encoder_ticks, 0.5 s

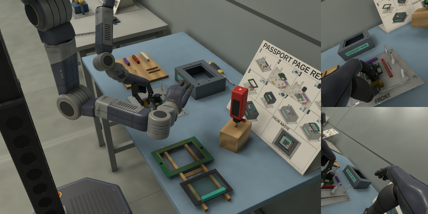R joints 68 10 -16 77 82 -96 -95, 422 -311 148, 48 48 -74, 53 52 67, 96, tips 15 -12 123, 21 106 124, 4 106 125, -13 107 122, -28 104 102. L joints -19 73 -141 84 -157 61 -22, 375 -102 36, 5 -26 -96, -100 -2 -5, 6, tips 15 -36 123, 23 -57 125, 10 -57 125, -10 -43 56, -22 -42 51. Torso joints 753. Base. Camera -19 -1186 845, 32 74 -59, 90 -43 -6
2820,2159,1864,2924,2976,955,969,96,15,-12,123,21,106,124,4,106,125,-13,107,122,-28,104,102,1836,2883,447,3001,260,2748,1794,6,15,-36,123,23,-57,125,10,-57,125,-10,-43,56,-22,-42,51,753,0,0,2048

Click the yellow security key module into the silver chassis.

2820,2158,1864,2925,2976,955,969,96,15,-12,123,21,106,124,4,106,125,-13,107,122,-28,104,102,1819,2894,456,2995,308,2754,1756,0,19,-67,108,20,-42,118,5,-40,116,-10,-43,56,-21,-41,52,753,0,0,2048
